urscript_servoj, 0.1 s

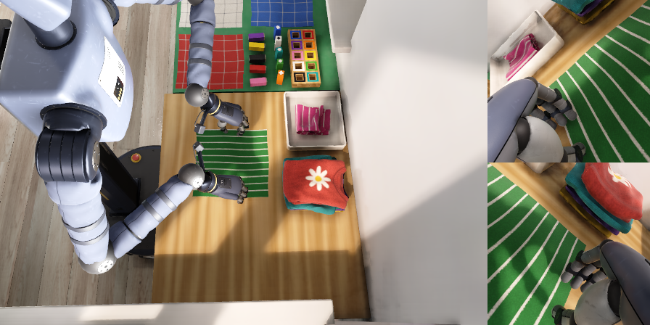R joints -8 29 -35 118 -7 -66 45, 381 -150 788, 0 0 -100, 100 4 0, 30, tips 15 24 124, 21 69 125, 4 69 125, -12 70 122, -28 72 109. L joints 55 31 -111 113 6 -74 102, 391 64 788, 0 0 -100, -99 12 0, 30, tips 15 -24 124, 21 -69 126, 4 -70 125, -13 -70 122, -28 -72 109. Torso joints 775. Base. Camera 403 -534 1985, 2 37 -93, 100 -3 1
servoj([-0.1431, 0.5068, -0.6167, 2.0668, -0.1259, -1.1544, 0.7892]) # right
rq_move(176) # right
set_thumb([0.015, 0.024, 0.124]) # right
set_index([0.021, 0.069, 0.125]) # right
set_middle([0.004, 0.069, 0.125]) # right
set_ring([-0.012, 0.070, 0.122]) # right
set_little([-0.028, 0.072, 0.109]) # right
servoj([0.9594, 0.5374, -1.9411, 1.9666, 0.0966, -1.2926, 1.7741]) # left
rq_move(175) # left
set_thumb([0.015, -0.024, 0.124]) # left
set_index([0.021, -0.069, 0.126]) # left
set_middle([0.004, -0.070, 0.125]) # left
set_ring([-0.013, -0.070, 0.122]) # left
set_little([-0.028, -0.072, 0.109]) # left
set_torso([0.775])
set_base([0.000, 0.000, 0.0000])

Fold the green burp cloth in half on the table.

servoj([-0.1419, 0.5049, -0.6210, 2.0426, -0.1260, -1.1265, 0.7859]) # right
rq_move(175) # right
set_index([0.021, 0.070, 0.125]) # right
set_middle([0.004, 0.070, 0.125]) # right
servoj([0.9480, 0.5360, -1.9427, 1.9439, 0.0852, -1.2739, 1.7761]) # left
set_base([0.000, 0.000, 0.0001])
